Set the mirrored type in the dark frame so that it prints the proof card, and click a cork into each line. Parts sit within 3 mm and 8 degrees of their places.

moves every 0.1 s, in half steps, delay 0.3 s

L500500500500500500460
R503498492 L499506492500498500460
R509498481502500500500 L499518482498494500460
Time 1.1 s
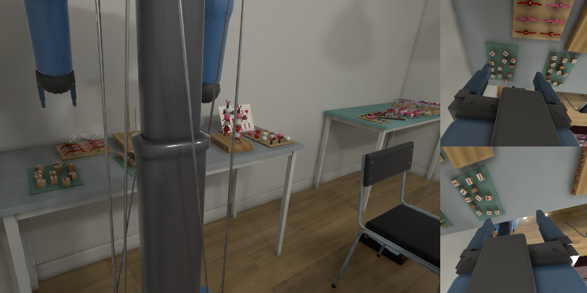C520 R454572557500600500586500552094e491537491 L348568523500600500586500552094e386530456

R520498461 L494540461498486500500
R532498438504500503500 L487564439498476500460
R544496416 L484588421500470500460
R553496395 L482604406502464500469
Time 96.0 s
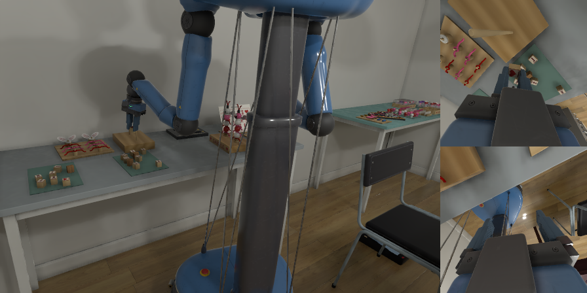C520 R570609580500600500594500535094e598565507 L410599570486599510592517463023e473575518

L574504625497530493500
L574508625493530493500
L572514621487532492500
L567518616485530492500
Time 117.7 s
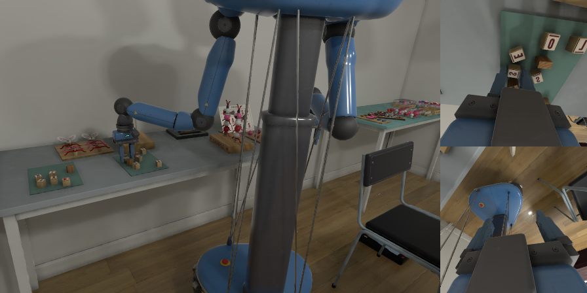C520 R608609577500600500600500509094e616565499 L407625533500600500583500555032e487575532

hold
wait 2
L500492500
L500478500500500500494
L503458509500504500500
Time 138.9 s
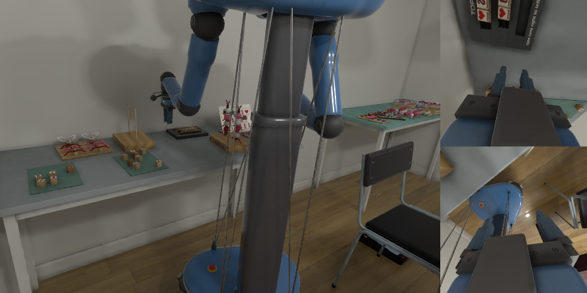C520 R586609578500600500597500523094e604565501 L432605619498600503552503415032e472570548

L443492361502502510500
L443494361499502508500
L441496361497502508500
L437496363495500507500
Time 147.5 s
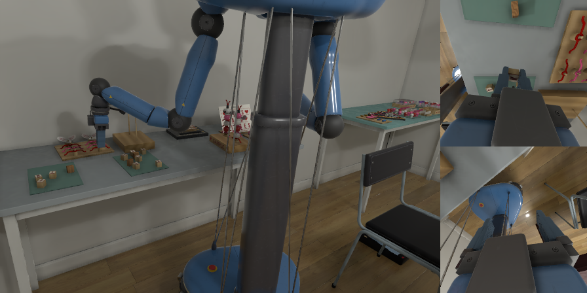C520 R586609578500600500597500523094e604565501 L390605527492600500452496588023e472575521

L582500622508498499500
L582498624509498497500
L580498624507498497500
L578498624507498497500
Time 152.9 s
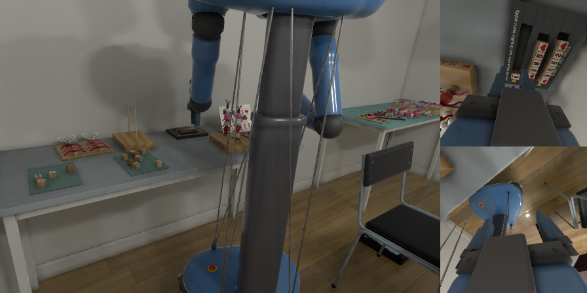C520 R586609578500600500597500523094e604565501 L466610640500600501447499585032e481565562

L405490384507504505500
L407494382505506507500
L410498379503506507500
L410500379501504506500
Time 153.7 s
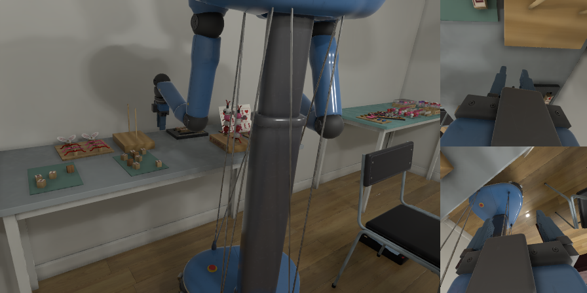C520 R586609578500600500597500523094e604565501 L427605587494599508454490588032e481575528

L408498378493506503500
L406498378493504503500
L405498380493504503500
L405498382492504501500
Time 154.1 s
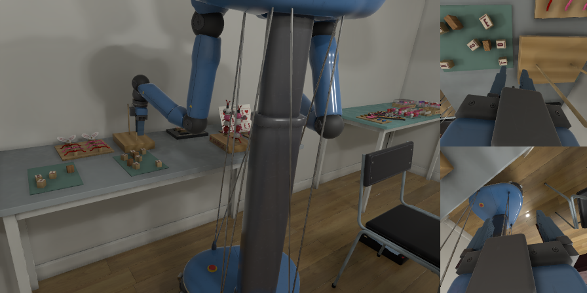C520 R586609578500600500597500523094e604565501 L407605560491599506458491590032e479576524

L403496382492504497500
L405498380495506493500
L408500376495506491500
L412504379497504491500
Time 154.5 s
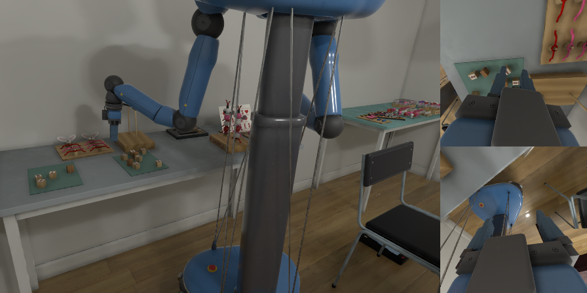C520 R586609578500600500597500523094e604565501 L387604534492600502461495592032e465573522

L414510387499504494500
L423518399499504496500
L433528413498504498500
L446536431
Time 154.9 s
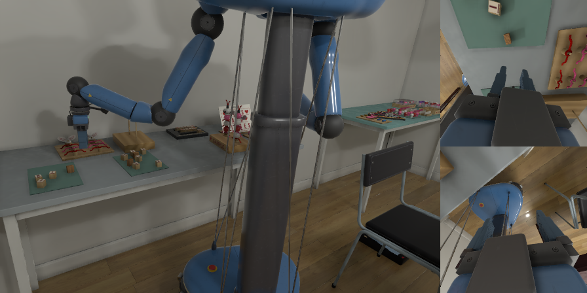C520 R586609578500600500597500523094e604565501 L367605508499600501464499593032e445565515

L459542449498502502500
L473540467
L486532484500502502500
L497520493
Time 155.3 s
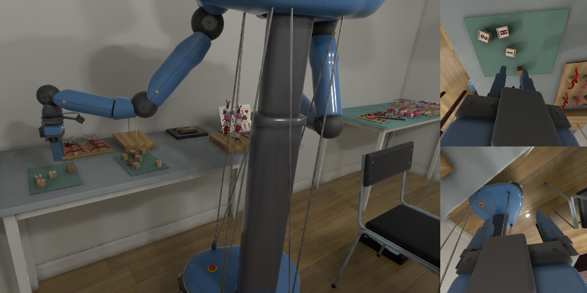C520 R586609578500600500597500523094e604565501 L355613492501600500466500594032e433556508

L500508498
L500502500
hold
hold
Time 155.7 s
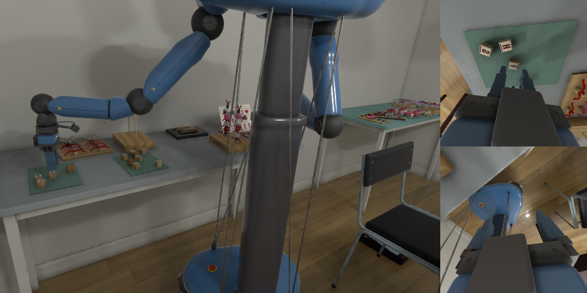C520 R586609578500600500597500523094e604565501 L354618490500600500467500594032e432555507

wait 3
L500514500500498500500
L498528500
L498532500
L498528500
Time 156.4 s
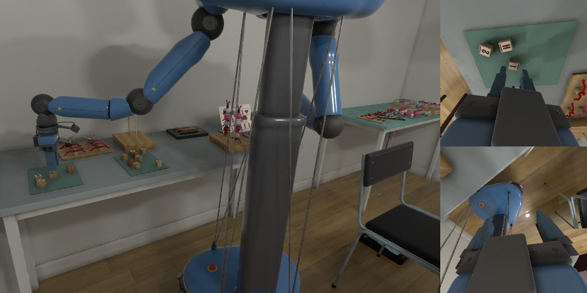C520 R586609578500600500597500523094e604565501 L354619490500600500466500594032e432555507

hold
L500502500
hold
hold
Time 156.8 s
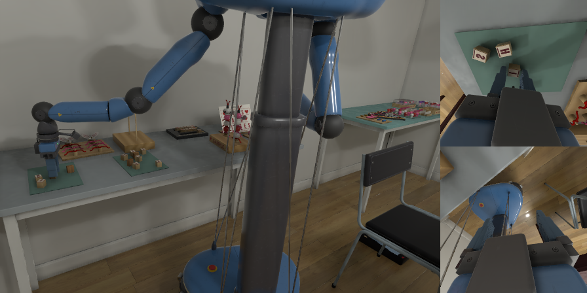C520 R586609578500600500597500523094e604565501 L353625490500600500466500594032e430554506

L500500500500500500486
hold
hold
hold
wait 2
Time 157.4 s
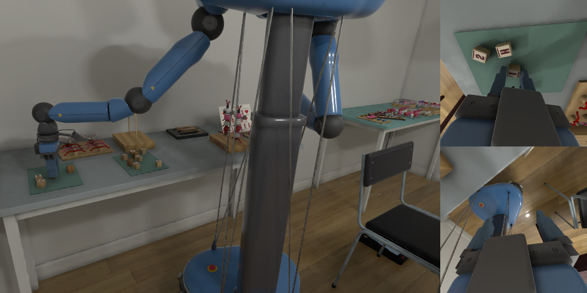C520 R586609578500600500597500523094e604565501 L353625490500600500466500594032e430554506

L500496500
L500484500500500500494
L502468502
L510450514500506500500
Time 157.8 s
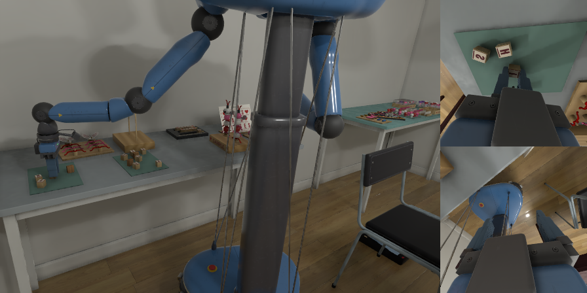C520 R586609578500600500597500523094e604565501 L353625490500600500466500594023e430554506

L524438530500516500500
L547440560500532500500
L570450586500546498500
L583464602500556500500
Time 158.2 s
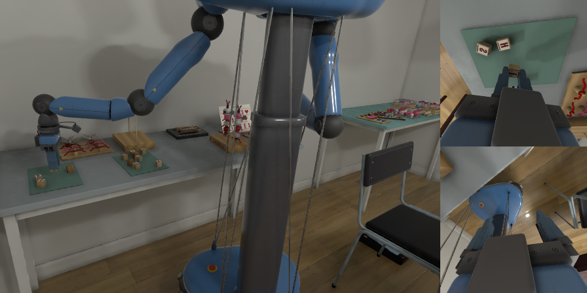C520 R586609578500600500597500523094e604565501 L356614493499600500472500596023e435557508

L590478611499564504500
L591488616499566506500
L591494618499566508500
L591498619501566508500
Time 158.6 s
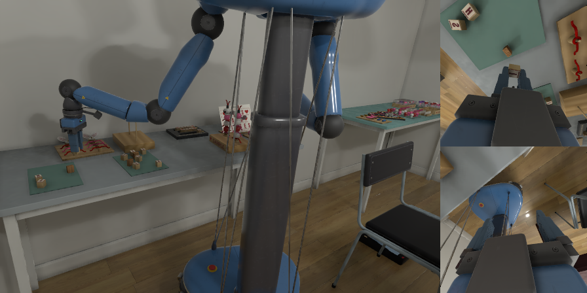C520 R586609578500600500597500523094e604565501 L373606515497600499513501599023e451568518

L591500619501566506500
L591500619501564504500
L593500620502562502500
L590500621500562502500
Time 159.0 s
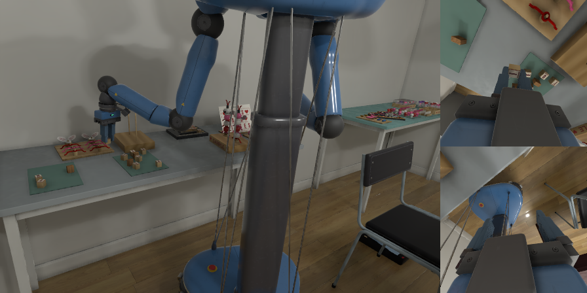C520 R586609578500600500597500523094e604565501 L392604541491600501559504581023e471574523

L588500623500562502500
L588498623502562500500
L586496625502562500500
L586496625500562500500
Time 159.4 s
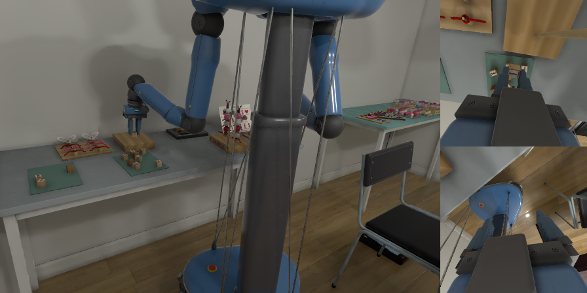C520 R586609578500600500597500523094e604565501 L412604568490599505589507545023e480576525

L583496626500562500500
L586496625498564500500
L588496623496566499500
L590500621494566497500
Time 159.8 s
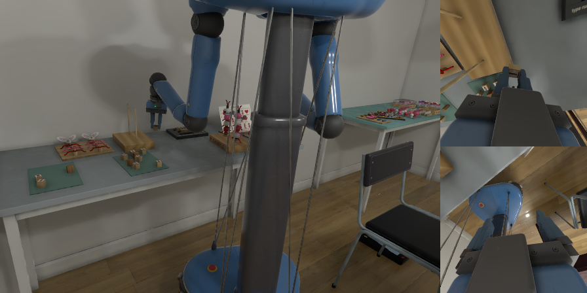C520 R586609578500600500597500523094e604565501 L431603596492599509600508499023e480575531

L593504618490566496500
L588508609490564496500
L582514600490558496500
L567522587492548497500
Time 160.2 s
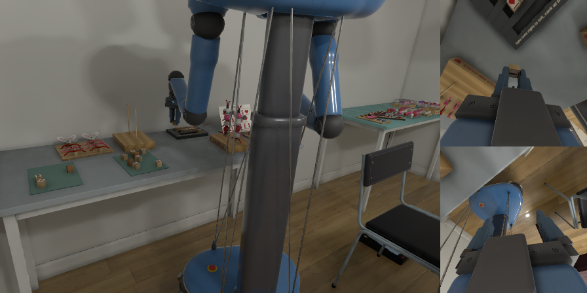C520 R586609578500600500597500523094e604565501 L450603622497600506587505451023e478571548

L555528577496540499500
L539536561500530500500
L527542545502520498500
L514538525502512498500
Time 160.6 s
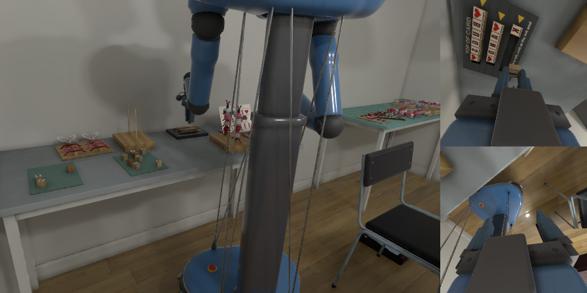C520 R586609578500600500597500523094e604565501 L465608642500600499563500422023e480563565

L505528509
L502514502
hold
hold
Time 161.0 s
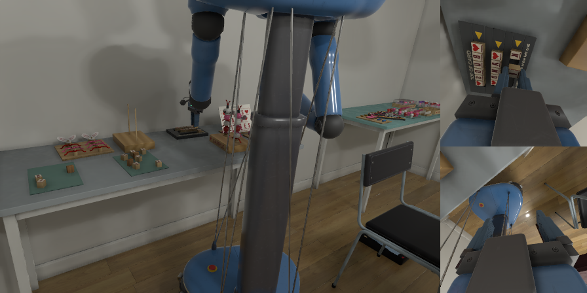C520 R586609578500600500597500523094e604565501 L469616648500600500554500416023e481561569

hold
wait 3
L498506500
L498514500
L500520500
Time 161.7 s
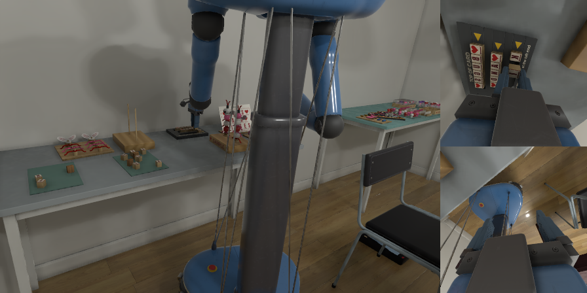C520 R586609578500600500597500523094e604565501 L469616648500600500554500416023e481561569

L500522500
L502522500
L504518501
L506512503
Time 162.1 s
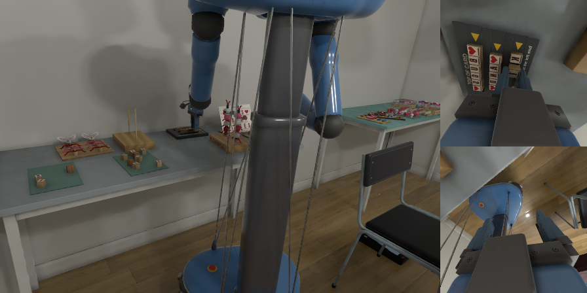C520 R586609578500600500597500523094e604565501 L469621648500600500554500416023e481561569

L504506503
L502502502
hold
hold
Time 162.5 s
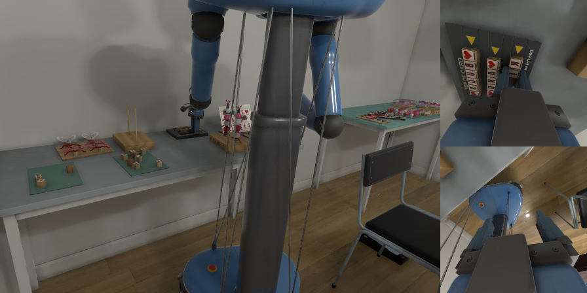C520 R586609578500600500597500523094e604565501 L470624649500600500554500416023e482561569

L500498500500500500510
L500498500500500500505
hold
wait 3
L500498500
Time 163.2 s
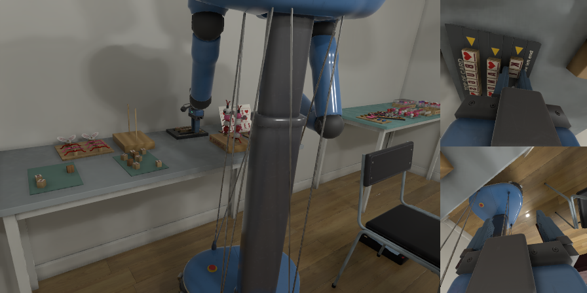C520 R586609578500600500597500523094e604565501 L470624649500600500554500416028e482560570

L500484500
L499468496
L491452478500498500500
L479442456500494500500
L459446423500488500500
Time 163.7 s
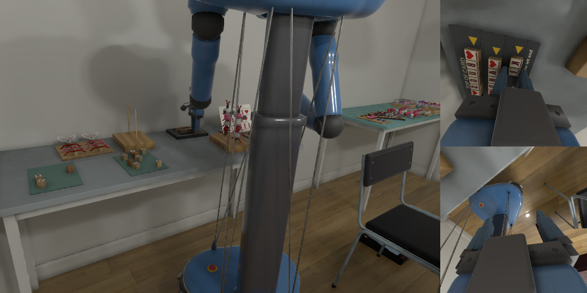C520 R586609578500600500597500523094e604565501 L470620649500600500554500416028e482561569

L444456394502482500500
L434468376506478503500
L429480371510478504500
L430490368510478504500
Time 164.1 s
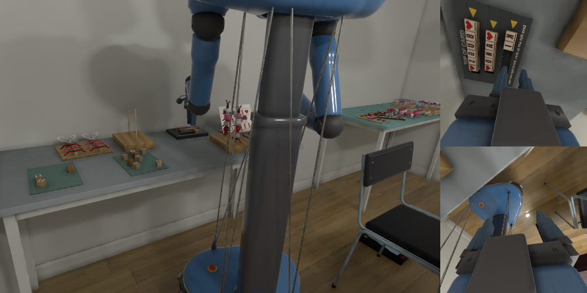C520 R586609578500600500597500523094e604565501 L462608633500600502562502421028e480568556

L432496366505478505500
L432496366503478507500
L430496364501478506500
L430496364499478504500
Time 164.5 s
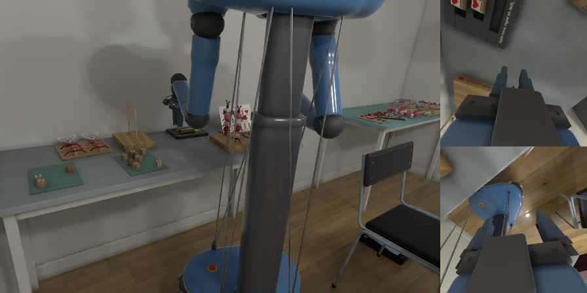C520 R586609578500600500597500523094e604565501 L446605604496600509574509433028e483575532

L432498366497478504500
L432506366496478501500
L436516368492480499500
L446526382491482494500
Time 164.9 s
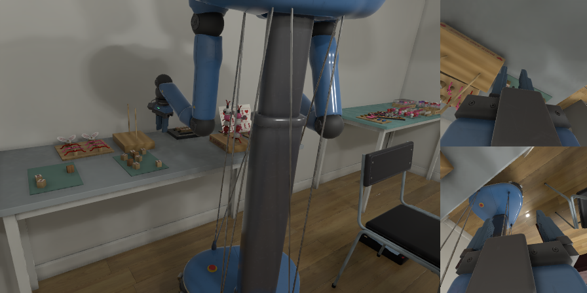C520 R586609578500600500597500523094e604565501 L431604574492599509584512447028e490576518

L457534400491484493500
L469542424491488491500
L482544447493490491500
L493536469
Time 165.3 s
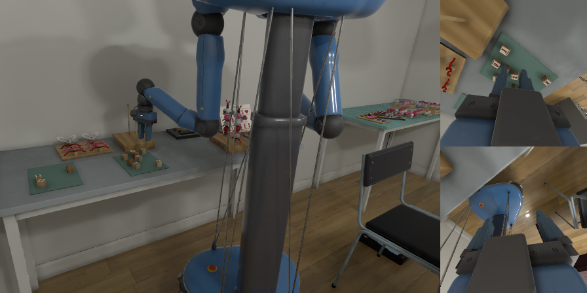C520 R586609578500600500597500523094e604565501 L420609548495600504591506458028e493576518

L498526486496498497500
L501516494
hold
hold
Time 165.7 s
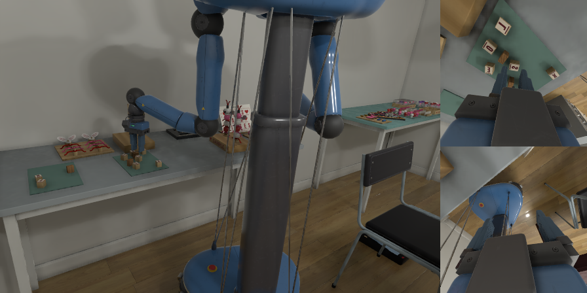C520 R586609578500600500597500523094e604565501 L417617540500600500593500462028e492576518

hold
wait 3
L500508500
L502518500
L502526500
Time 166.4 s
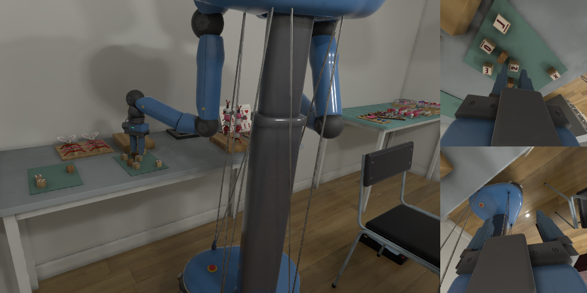C520 R586609578500600500597500523094e604565501 L417618540500600500593500462028e492576518

L500526500
L500520500
L500514500
hold
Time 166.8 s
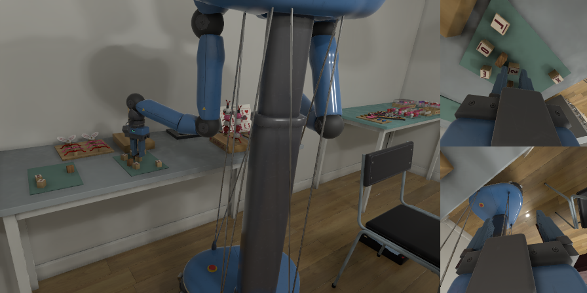C520 R586609578500600500597500523094e604565501 L418623540500600500593500462028e493576518

hold
hold
L500500500500500500490
hold
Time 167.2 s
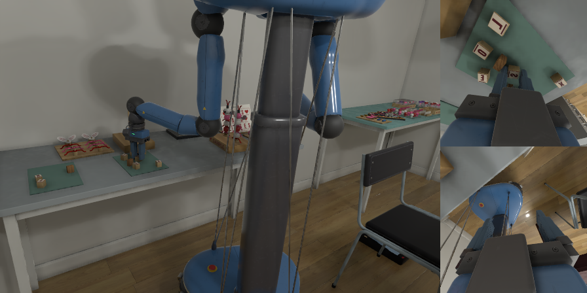C520 R586609578500600500597500523094e604565501 L418625540500600500593500462028e494576518

hold
hold
L500492500
L500478500500500500494
L503460507502496502500
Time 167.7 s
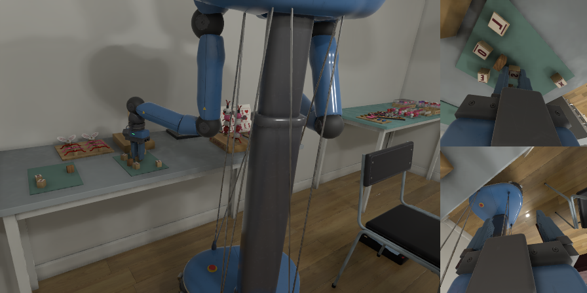C520 R586609578500600500597500523094e604565501 L418625540500600500593500462023e494576518

L507444519502488502500
L516438541503474505500
L524444565507456507500
L534458582509444507500
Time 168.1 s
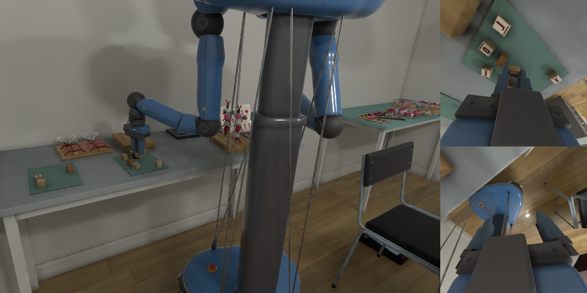C520 R586609578500600500597500523094e604565501 L418616542499600500594501466023e493576518

L540470593512438504500
L543480598512436500500
L543488600510434498500
L545494600511432494500
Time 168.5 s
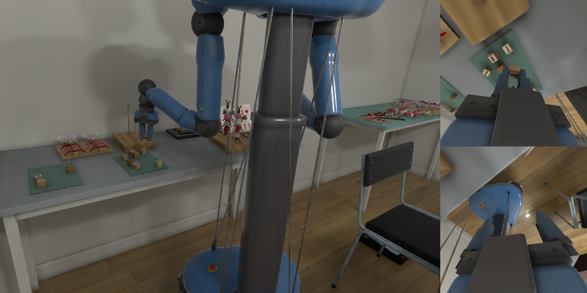C520 R586609578500600500597500523094e604565501 L425606559492600505600508506023e493576517

L547498600511430492500
L547500602509430491500
L546500606508430489500
L548498609506428489500
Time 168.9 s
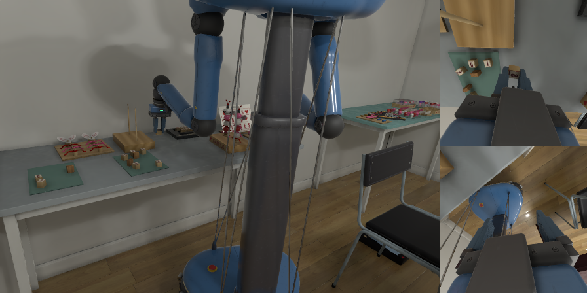C520 R586609578500600500597500523094e604565501 L435604581492599508583502556023e488576520

L547496611504426488500
L549496615502424488500
L551496613500424490500
L552500607495424491500
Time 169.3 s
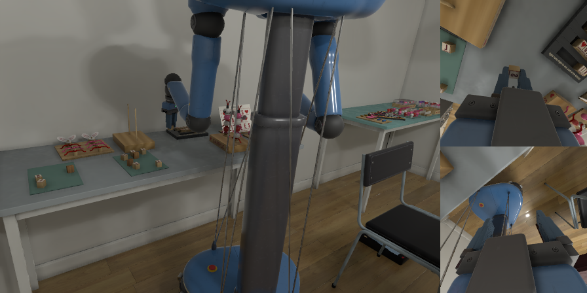C520 R586609578500600500597500523094e604565501 L446604605495600508541494591023e482575534

L551506601493426491500
L547514590493432493500
L539524577494442497500
L531534562498454500500
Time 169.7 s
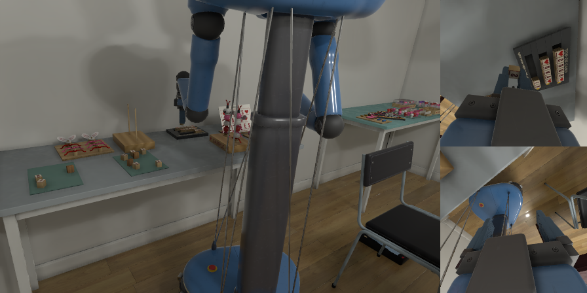C520 R586609578500600500597500523094e604565501 L457604629499600503484497599023e479569554

L521542548500466500500
L511542530500478498500
L504532515502490498500
L499520504
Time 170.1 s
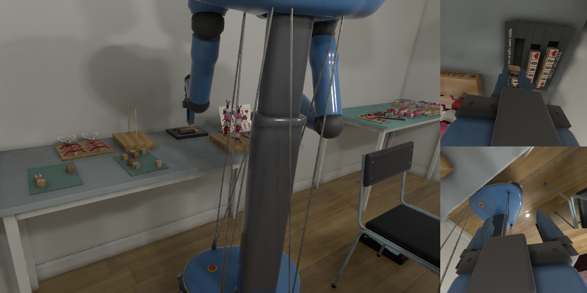C520 R586609578500600500597500523094e604565501 L464611643499600499450500587023e480563566

hold
hold
hold
hold
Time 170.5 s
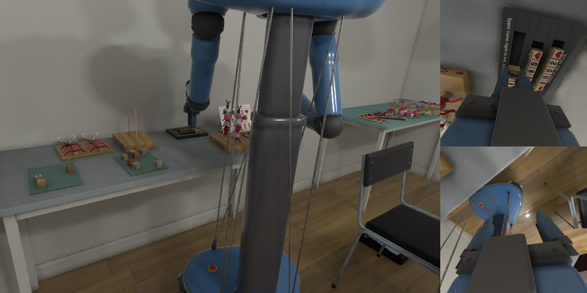C520 R586609578500600500597500523094e604565501 L465616645500600500446500584023e480562567

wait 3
L500508500
L500516502
L500520502
L500522500
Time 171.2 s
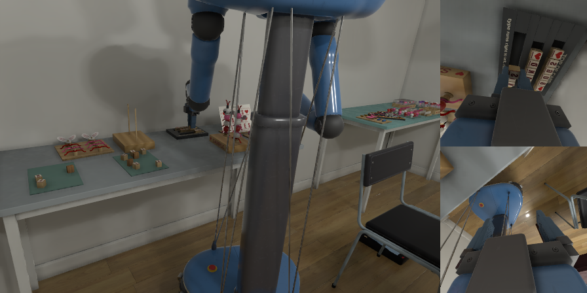C520 R586609578500600500597500523094e604565501 L465617645500600500446500584023e480562567

L502522500
L504518503
L504512503
L504512503
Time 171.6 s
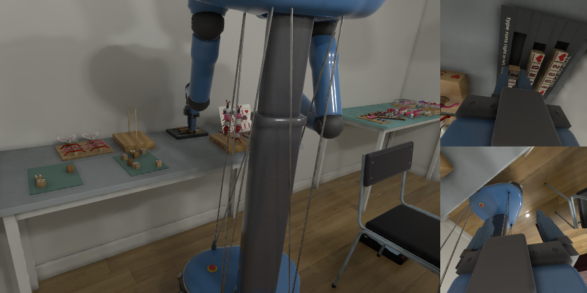C520 R586609578500600500597500523094e604565501 L465621645500600500446500584023e480562567

hold
hold
hold
L500500500500500500510
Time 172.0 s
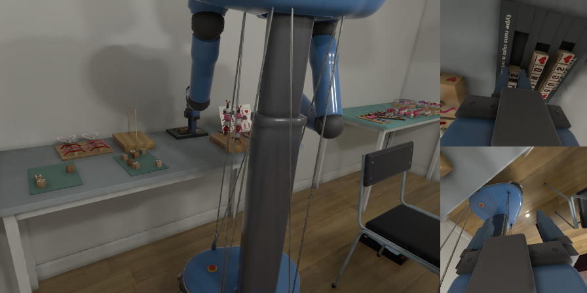C520 R586609578500600500597500523094e604565501 L466624646500600500446500584023e480562567

L500500500500500500505
hold
hold
L500496500
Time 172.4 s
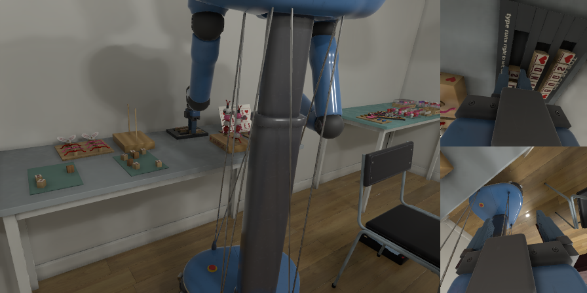C520 R586609578500600500597500523094e604565501 L466624646500600500446500584023e480562567

L500484500
L499470496
L491454482
L480446462500502500500
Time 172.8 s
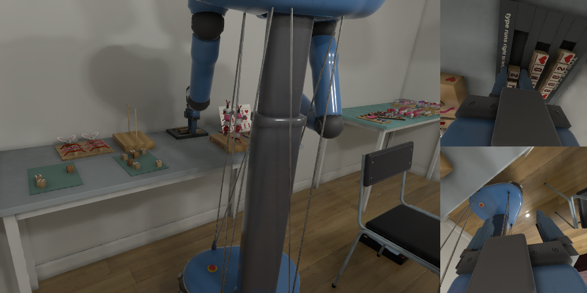C520 R586609578500600500597500523094e604565501 L466623646500600500446500584028e480562567

L460450431500504500500
L444458402500506500500
L429470388502508502500
L419480384505508505500
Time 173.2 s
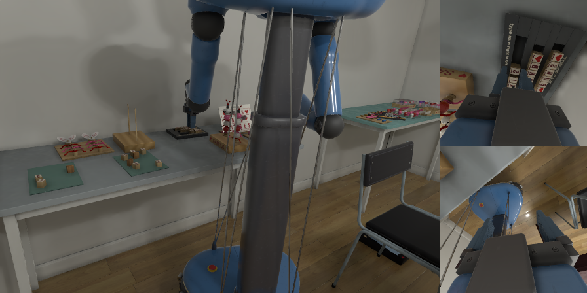C520 R586609578500600500597500523094e604565501 L462613640500600501447499585028e479566560

L415488381507508505500
L415494381505510505500
L415496381503510507500
L416498379501508506500
